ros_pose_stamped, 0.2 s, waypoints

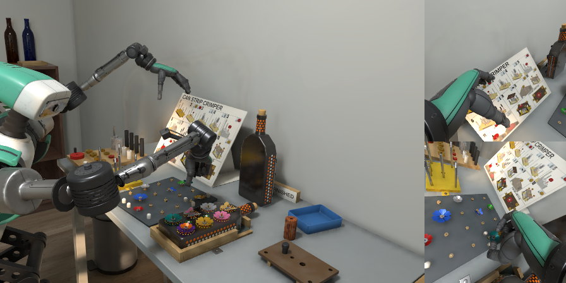R 632 -120 84, -15 4 -99, 38 92 -2, 13, tips 17 26 107, 18 65 108, 7 44 71, -10 40 63, -22 39 57. L 666 265 296, 20 -31 -93, -98 -4 -19, 96, tips 15 12 123, 21 -106 124, 4 -106 125, -13 -107 122, -28 -104 102. Base. Camera 354 -1146 555, 31 90 -30, 95 -31 4
right_pose: {position: {x: 0.6319, y: -0.1201, z: 0.0838}, orientation: {x: -0.196, y: -0.977, z: -0.006, w: 0.079}}
right_gripper: {position: 0.0128}
right_thumb: {thumb_x: 0.0171, thumb_y: 0.0263, thumb_z: 0.1066}
right_index: {index_x: 0.0175, index_y: 0.0646, index_z: 0.1076}
right_middle: {middle_x: 0.0066, middle_y: 0.0436, middle_z: 0.0707}
right_ring: {ring_x: -0.0097, ring_y: 0.0402, ring_z: 0.0628}
right_little: {little_x: -0.0217, little_y: 0.0393, little_z: 0.0565}
left_pose: {position: {x: 0.6660, y: 0.2648, z: 0.2958}, orientation: {x: 0.699, y: -0.690, z: 0.182, w: 0.042}}
left_gripper: {position: 0.0960}
left_thumb: {thumb_x: 0.0151, thumb_y: 0.0120, thumb_z: 0.1231}
left_index: {index_x: 0.0211, index_y: -0.1057, index_z: 0.1242}
left_middle: {middle_x: 0.0040, middle_y: -0.1062, middle_z: 0.1253}
left_ring: {ring_x: -0.0125, ring_y: -0.1069, ring_z: 0.1215}
left_little: {little_x: -0.0281, little_y: -0.1044, little_z: 0.1022}
base: {forward: 0.0000, left: 0.0000, turn_left: 0.000}

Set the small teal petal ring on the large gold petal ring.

right_pose: {position: {x: 0.6305, y: -0.1735, z: 0.0868}, orientation: {x: -0.189, y: -0.980, z: -0.001, w: 0.066}}
right_gripper: {position: 0.0110}
right_thumb: {thumb_x: 0.0170, thumb_y: 0.0272, thumb_z: 0.1059}
right_index: {index_x: 0.0175, index_y: 0.0626, index_z: 0.1068}
right_middle: {middle_x: 0.0066, middle_y: 0.0436, middle_z: 0.0706}
right_little: {little_x: -0.0213, little_y: 0.0393, little_z: 0.0572}
left_pose: {position: {x: 0.6656, y: 0.2648, z: 0.2958}, orientation: {x: 0.699, y: -0.690, z: 0.182, w: 0.042}}
base: {forward: -0.0001, left: 0.0000, turn_left: 0.000}
